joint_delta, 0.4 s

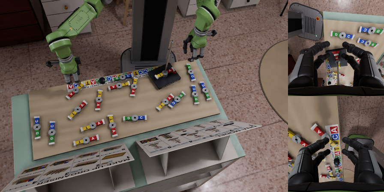R joints 32 12 31 49 144 114 -76, 492 -443 76, -1 5 -100, -99 -12 0, 33, tips 19 -25 146, 18 24 147, -18 24 147, -18 -24 147. L joints -12 -28 55 79 134 131 -21, 414 115 134, 1 -4 -100, 97 25 0, 31, tips 18 23 146, 18 -24 146, -18 -24 147, -18 24 147. Torso joints 835. Base. Camera 1161 -221 1063, -49 9 -87, 7 100 6

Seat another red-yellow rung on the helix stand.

R500505497496502497501499t500501499i500501501m500500500r500500500 L499503499497500500501501t500499500i500500500m500500500r500500500 B499501500
